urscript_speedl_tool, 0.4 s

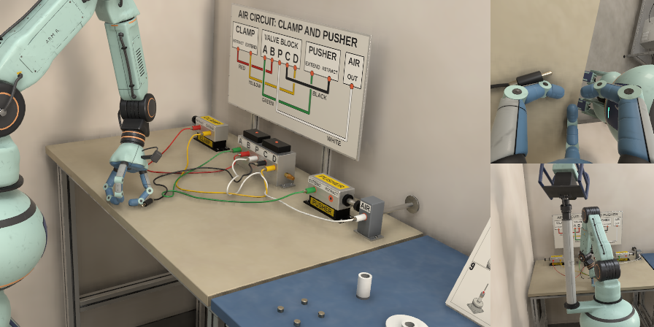R -269 661 1505, -7 81 -58, -91 -29 -29, 28, tips 0 -22 132, 19 11 132, -19 11 133. Base. Camera 671, 2 34 94, 100 -4 0

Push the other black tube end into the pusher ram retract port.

speedl(in_tool([0.040, -0.006, -0.026, 0.00, 0.00, 0.00]), a=5)
rq_move(204)
set_thumb([0.000, 0.000, 0.000])
set_index([0.000, 0.000, 0.000])
set_middle([0.000, 0.000, 0.000])
set_base([0.000, 0.000, 0.000])
